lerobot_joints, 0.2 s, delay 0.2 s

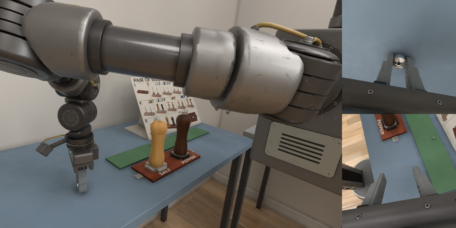R joints 113 64 -118 124 -41 21 -109, 441 -242 163, 5 64 -76, 100 -8 0, 52. L joints 101 50 -123 102 -65 2 36, 495 390 15, 0 0 -100, 97 -26 0, 23. Torso joints 730. Camera -19 605 392, 65 -71 -28, -72 -69 9
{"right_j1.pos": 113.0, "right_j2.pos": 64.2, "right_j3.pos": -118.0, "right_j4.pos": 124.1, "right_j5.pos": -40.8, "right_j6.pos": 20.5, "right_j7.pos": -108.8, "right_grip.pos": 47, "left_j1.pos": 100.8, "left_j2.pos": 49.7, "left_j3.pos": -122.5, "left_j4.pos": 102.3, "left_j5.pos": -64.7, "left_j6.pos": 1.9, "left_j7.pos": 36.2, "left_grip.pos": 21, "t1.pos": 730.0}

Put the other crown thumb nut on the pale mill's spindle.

{"right_j1.pos": 113.0, "right_j2.pos": 64.2, "right_j3.pos": -118.0, "right_j4.pos": 124.0, "right_j5.pos": -40.8, "right_j6.pos": 20.6, "right_j7.pos": -108.9, "right_grip.pos": 47, "left_j1.pos": 107.8, "left_j2.pos": 48.2, "left_j3.pos": -118.3, "left_j4.pos": 107.7, "left_j5.pos": -72.1, "left_j6.pos": 6.8, "left_j7.pos": 50.3, "left_grip.pos": 0, "t1.pos": 730.0}
